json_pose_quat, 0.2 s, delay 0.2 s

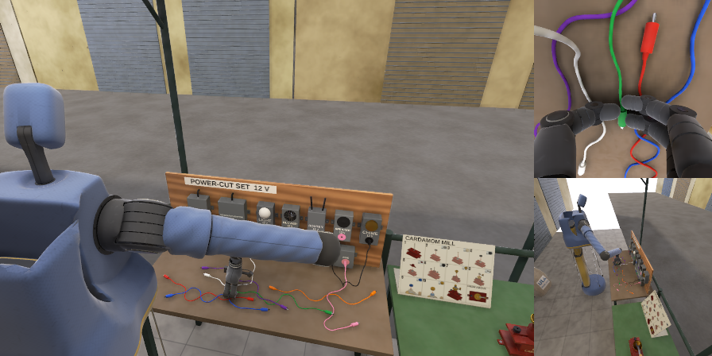R 510 -338 5, 1 13 -99, -99 10 0, 4, tips 0 -15 158, 15 7 160, -15 14 161. Base. Camera -593 -644 1197, 88 11 -46, 11 -99 -1
{"arm": {"position": [0.510, -0.338, 0.005], "rotation": [0.050, -0.667, 0.742, 0.046], "gripper": 0.004, "thumb": [0.000, -0.015, 0.158], "index": [0.015, 0.007, 0.160], "middle": [-0.015, 0.014, 0.161]}, "base": [0.000, 0.000, 0.000]}

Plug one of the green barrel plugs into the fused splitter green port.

{"arm": {"position": [0.510, -0.339, 0.019], "rotation": [0.051, -0.661, 0.747, 0.046], "gripper": 0.000, "thumb": [0.000, -0.012, 0.156], "index": [0.015, 0.004, 0.158], "middle": [-0.015, 0.011, 0.159]}}
